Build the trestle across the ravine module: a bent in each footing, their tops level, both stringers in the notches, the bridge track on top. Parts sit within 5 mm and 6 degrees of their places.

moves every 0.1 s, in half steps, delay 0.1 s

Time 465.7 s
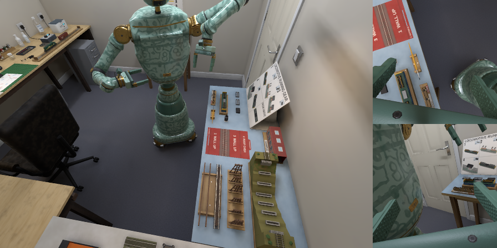C549 R430652476586507551551505414110e341666505 L517648482485590460422515561110e575573551

hold
R500494500 L500496502
R500484502e494478499 L500484502e492476503
R500470502e492458499 L500470502e489454505
R498458502e492446501 L498456502e487440506
R498450502e494444499 L498448502e487440508
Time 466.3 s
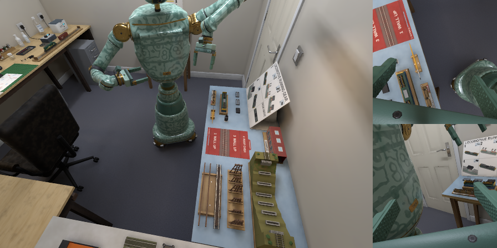C549 R430647476586507551551505414110e340662504 L517643482485590460422515561110e574569552

R500446500e496446498 L500446500e487442510
R500452500e498450498 L500452500e491448507
R500456500e498452500 L500456500e493450505
R500458502e498452502 L500458500e492450503
R500458502e500454502 L500458500e492450503
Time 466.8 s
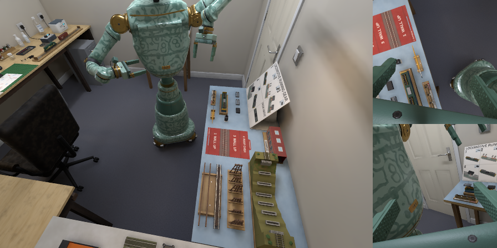C549 R430635476586507551551505414110e339648504 L517631482485590460422515561110e571554553

R500458500e500454502 L500458502e494452503
R500456500e500452500 L500456502e494452503
R500456500e498450500 L500454500e492450503
R500458500e498452500 L500458500e492450501
R500460500e500454500 L500460500e494452501
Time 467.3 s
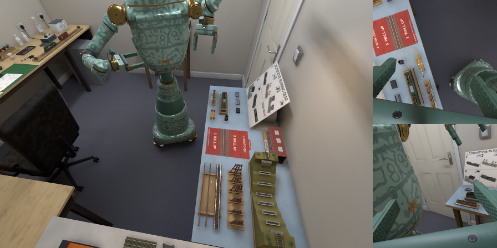C549 R430623476586507551551505414110e339636504 L517619482485590460422514561110e569541554

R500460500e498454500 L500462500e494452501
R500466500e498456502 L500466500e494452497
R500478500e498464502 L500478500e493460495
L500490500e496478497
hold
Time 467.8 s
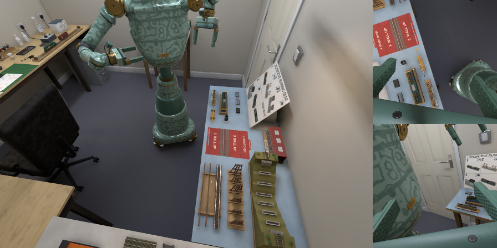C549 R430616476586507551551505414110e339624504 L517612482485590460422514561110e567529553

hold
hold
hold
hold
B501500500
B502499500
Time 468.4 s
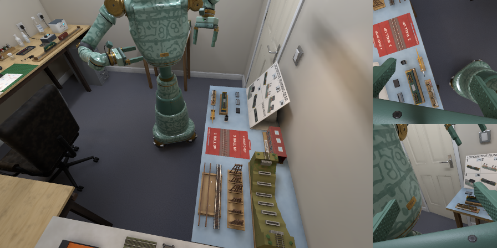C549 R430616476586507551551505414110e339624504 L517611482485590460422514561110e567529553

B504498500
B506498500
B507498500
B508497501
B510496501
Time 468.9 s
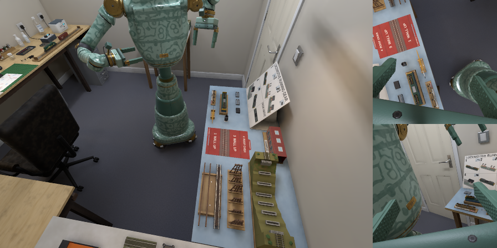C549 R429616473586507551551505414110e338624502 L517611479485590460422514561110e567529551

B512496501
B513495500
B515495500
B516494501
B517494501
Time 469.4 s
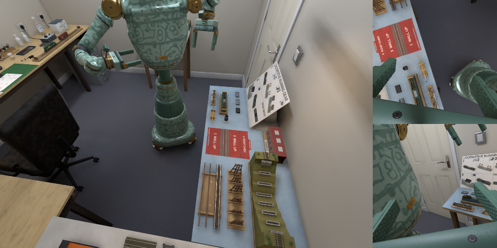C549 R429616466586507551551505414110e337624495 L516611472485590460422515561110e566529544

B519493501
B520493501
B521493501
B523492501
B524491501
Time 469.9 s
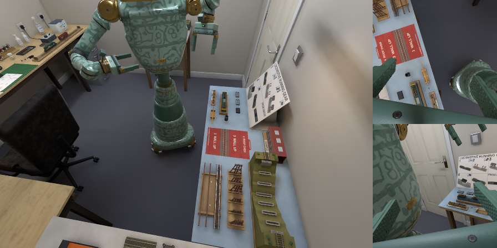C549 R428616455586507551551505414110e336624484 L515611461485590460422515561110e565529534

B525491501
B526491501
B527490501
B528490501
B529490501
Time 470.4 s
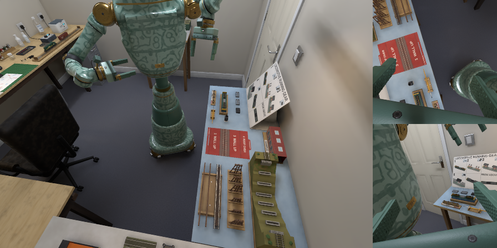C549 R426616441585507552551505414110e335624470 L514611447485590460422514560110e563529521

B530489501
B531489502
B532489502
B532488501
B532488501
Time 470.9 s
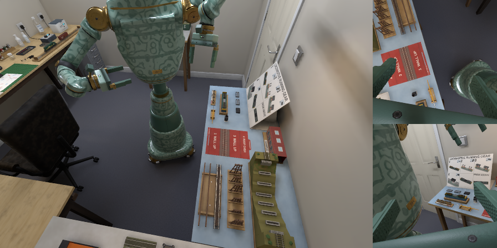C549 R425616423585507552552505415110e333624452 L512611431486590459421514560110e561529505

B534488502
B534488502
B534488501
B535487501
B536487502
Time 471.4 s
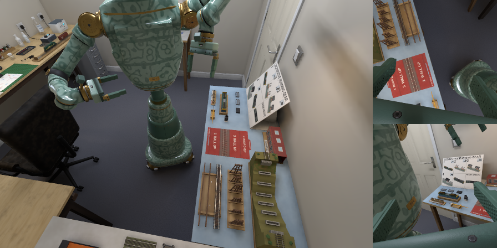C549 R423616405585507553552505415110e331624434 L510611412486590459421514560110e559529487

B536487502
B536487502
B536487501
B536487501
B536487502
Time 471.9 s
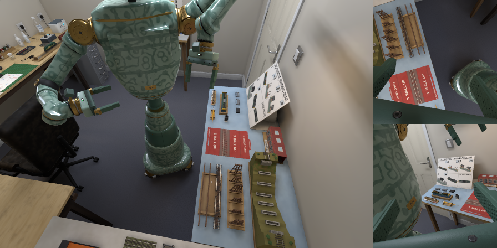C549 R421616385585507553553505415110e329624413 L509611393486590459421514559110e556529468

B536487502
B537487502
B536488501
B536488501
B535487502
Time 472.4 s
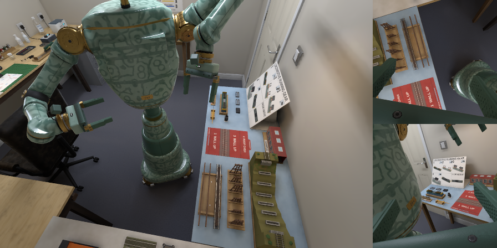C549 R420616365584507554553505416110e328624393 L507611373486590459420514559110e555529449

B534487502
B534488501
B534488501
B533488502
B533488502
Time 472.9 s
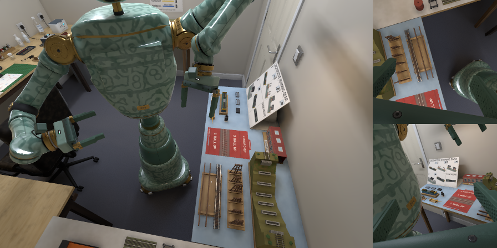C549 R418616346584507554554505416110e326624373 L506611355487590459420514558110e553529430

B532489501
B531489501
B530489501
B529490502
B528490501
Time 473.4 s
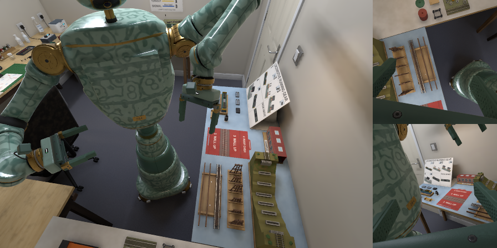C549 R417616328584507554554505416110e325624355 L504611338487590459420514558110e551529413

B528490501
B526491501
B525491501
B524491501
B523492501
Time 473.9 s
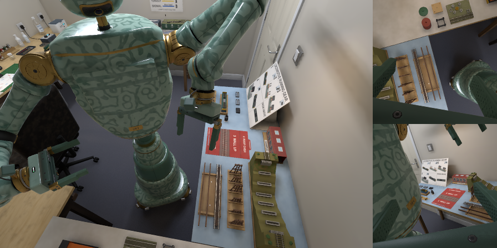C549 R416616314583507555555505416110e324624340 L503611324487590459419514557110e550529399

B521492501
B520493501
B519493501
B518494501
B516494501
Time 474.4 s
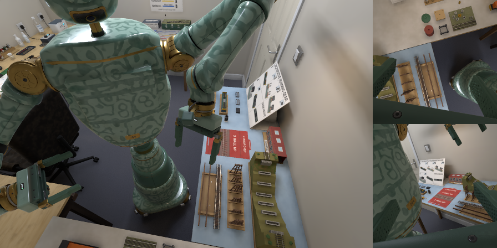C549 R415616302583507555555505417110e323624327 L503611313487590459419514557110e549529388

B515495501
B514495501
B512496500
B510496500
B508497500
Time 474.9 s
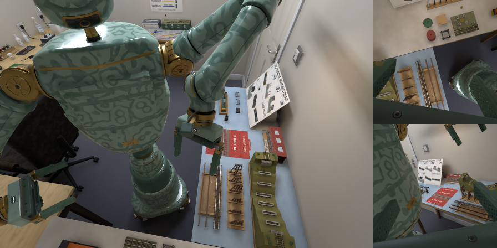C549 R415616295583507555555505417110e322624319 L502611305487590459419514557110e548529380

B507497501
B506498500
B504499500
B503499500
hold
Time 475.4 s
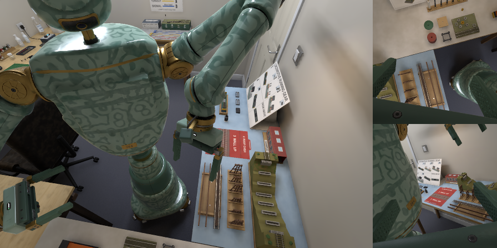C549 R415616291583507555555505417110e322624315 L502611302487590459419514557110e548529376

hold
hold
hold
hold
L491494495495504511500
L481490490488506522500
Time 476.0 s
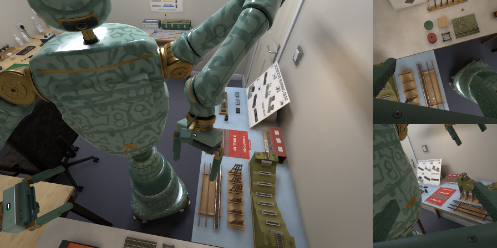C549 R415616291583507555555505417110e322624315 L502611302487590459419514557110e548529376

L476486487485508530500
L478480485484510532500
L479474480480508533500
L483472480478506531500
L489470479475504529500
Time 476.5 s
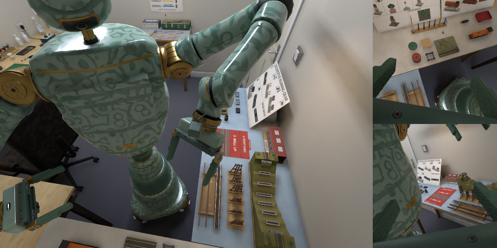C549 R415616291583507555555505417110e322624315 L497607298463578450421502561110e557541381

L493466479475500529460
L500464480473498529460
L504464479473498529460
L510464481473496527480
L518462482473494525500
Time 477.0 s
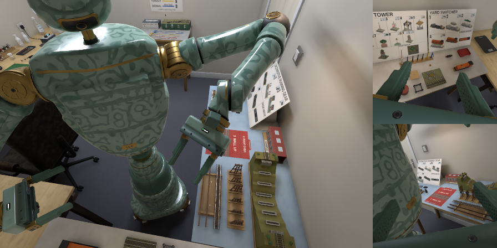C549 R415616291583507555555505417110e322624315 L495598292445553435422495562053e564557388

L524460483471490526500
L530462482471488524500
L536464484472484521500
L541468485474484521500
Re500500498 L535474490478486517500e498516518
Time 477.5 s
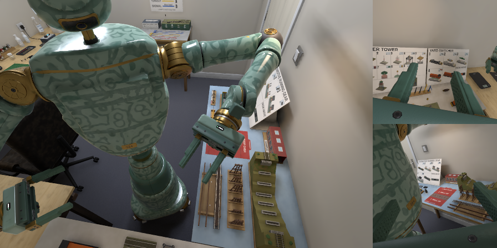C549 R415616291583507555555505417110e322624315 L502589287444522420417492556050e566571395

Re500500500 L534480494482486514500e498494516
L534480496483486512500e495488513
L542484495483484512500e498500516
L552484496482480514500e498498516
L562486497480474517500
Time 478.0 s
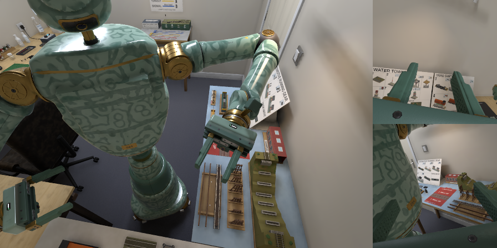C549 R415616291583507555555505417110e322624315 L511583285454501411412490546050e566573399

L569490502480472517500
L573498505482470514500
L573500507484468514500
L576506509486466516500
L576514513488466516500
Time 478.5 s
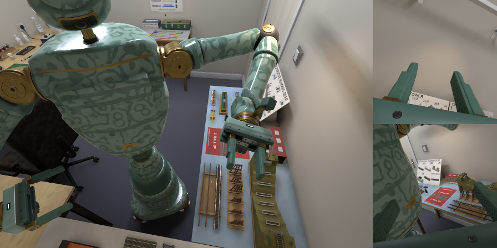C549 R415616291583507555555505417110e322624315 L529581285478480404405483525050e565568402

L577520517490464513500
L577526521493464513500
L576534525496464515500
L574540527498464514500
L570546530500462514500
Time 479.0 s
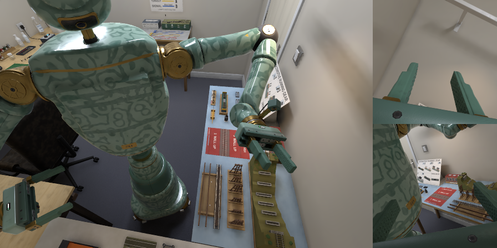C549 R415616291583507555555505417110e322624315 L549586290511472405404472497050e565569403

L566552532502462514500
L563558537506462513500
L559564539508464515500
L553568542510464515500
L550572544512464517500
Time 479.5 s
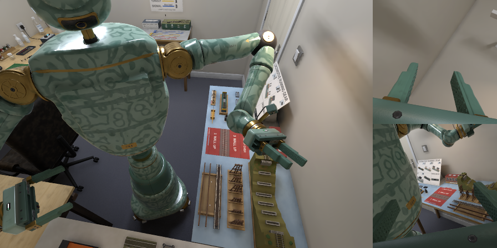C549 R415616291583507555555505417110e322624315 L567600298545477413414461466050e565574403

L544576547514466516500
L538580548516468516500
L530584551518468518500
L522586552520470518500
L517588554521472520500
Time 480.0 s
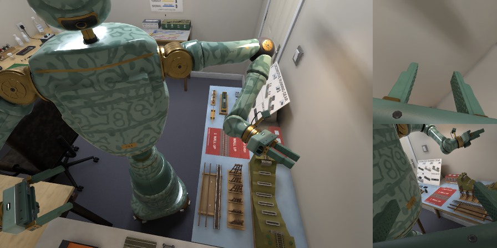C549 R415616291583507555555505417110e322624315 L578619310570496429434457438050e565580403

L510588553522474519500
L502590554524476519500
L495592555525476521500
L489590556525478521500
L482586554527480521500
